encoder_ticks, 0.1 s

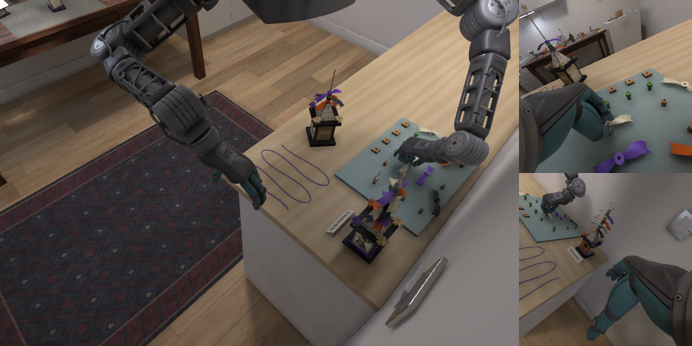R joints -24 55 23 122 76 -68 -26, 411 -385 1016, 1 0 -100, 78 63 0, 96, tips 15 -12 123, 21 106 124, 4 106 125, -13 107 122. L joints 69 25 -106 67 109 -89 -118, 431 183 844, -8 22 -97, 95 31 -1, 8, tips 15 -34 124, 24 -56 126, 7 -57 126, -10 -41 62. Torso joints 451. Base. Camera 815 -533 1612, -55 28 -79, 43 90 1
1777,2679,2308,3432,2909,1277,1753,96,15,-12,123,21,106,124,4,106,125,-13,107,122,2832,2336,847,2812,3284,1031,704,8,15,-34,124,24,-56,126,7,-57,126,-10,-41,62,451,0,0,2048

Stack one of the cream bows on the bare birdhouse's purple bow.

1777,2679,2308,3432,2909,1276,1753,96,15,-12,123,21,106,124,4,106,125,-13,107,122,2846,2352,854,2852,3285,1024,729,0,15,-36,124,23,-52,125,7,-55,125,-10,-41,62,451,0,0,2048
